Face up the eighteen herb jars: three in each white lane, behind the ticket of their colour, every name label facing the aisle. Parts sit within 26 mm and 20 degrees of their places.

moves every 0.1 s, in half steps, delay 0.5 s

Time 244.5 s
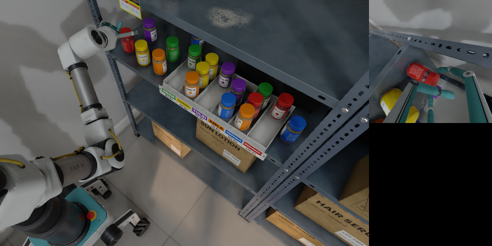C559 R435674464512556582534420550082t500554654i525514699m448530700e441671324

hold
Ri494497501m511493500
Ri493496500m510495500
Ri493496499m510495499
Ri493496499m511494499
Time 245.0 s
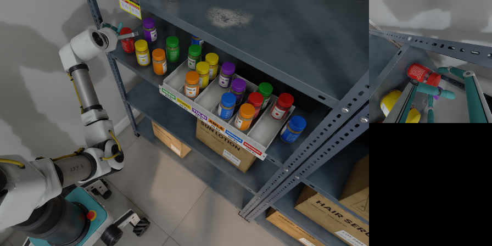C559 R435674464512556582534420549080t500554654i524514699m450529700e441671323

Ri490496498m511494499
Ri488498497m511495498
Ri486499496m512495498
Ri485501496m512496498
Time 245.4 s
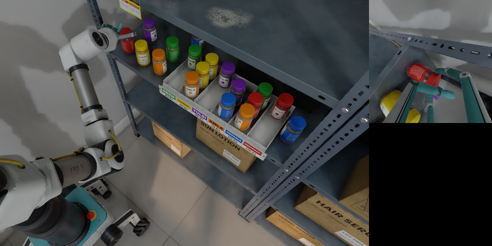C559 R435674464512556582534420549067t500554654i519509701m461522700e441671324

hold
Rm513497498
hold
hold
R499488499
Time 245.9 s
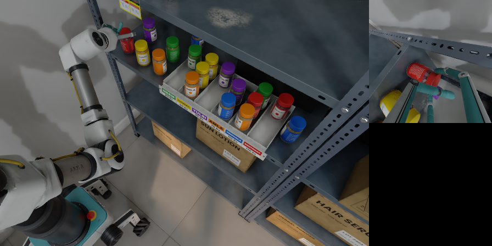C559 R435674464512556582534420549065t500554654i518508700m462521699e441671324

R499480499
R497478500
hold
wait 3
R496492477499496499500
